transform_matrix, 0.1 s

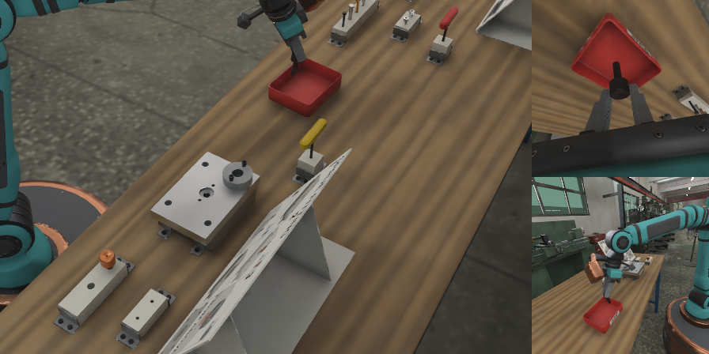R 267 713 128, 10 34 -93, -96 27 0, 27. Camera 1228 -81 1041, -55 41 -73, 58 81 2
matrix: -0.257 -0.962 0.098 0.267 -0.899 0.275 0.342 0.713 -0.356 0.000 -0.935 0.128; gripper: 0.027

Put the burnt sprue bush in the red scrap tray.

matrix: -0.257 -0.961 0.098 0.267 -0.899 0.275 0.342 0.713 -0.356 0.000 -0.935 0.117; gripper: 0.001
